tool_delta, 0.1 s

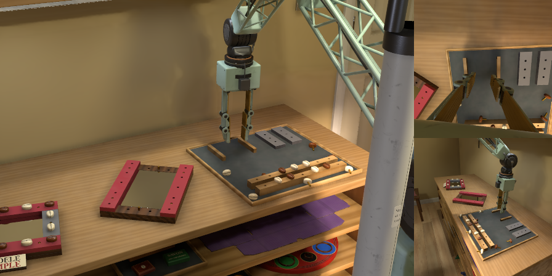R 102 822 1757, -1 100 -1, 94 1 34, 49. Camera 1681, 0 43 90, 100 -1 0

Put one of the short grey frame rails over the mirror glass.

R515555499498501492500
